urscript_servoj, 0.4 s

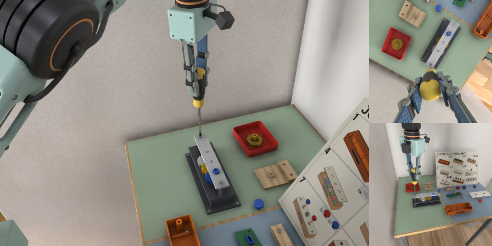R joints -10 44 49 65 -32 83 -82, 512 345 246, 1 0 -100, -69 -72 -1, 31. Torso joints 320. Base. Camera 362 -263 652, 14 76 -64, 97 -24 -7
servoj([-0.1802, 0.7742, 0.8513, 1.1344, -0.5608, 1.4503, -1.4380])
rq_move(198)
set_torso([0.320])
set_base([0.000, 0.000, 0.0000])

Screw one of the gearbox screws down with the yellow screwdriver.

servoj([-0.2615, 0.7222, 0.6666, 1.1434, -0.4234, 1.4037, -0.6334])
rq_move(209)
